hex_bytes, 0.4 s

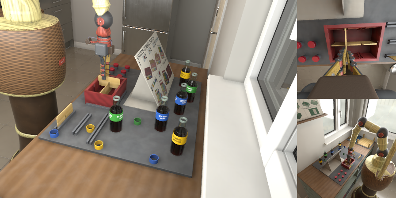R -174 539 1046, 0 100 0, -24 0 -97, 3. Base. Camera 649, 5 53 85, 100 -9 0

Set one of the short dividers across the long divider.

8067FD94B800800800FF8800800800
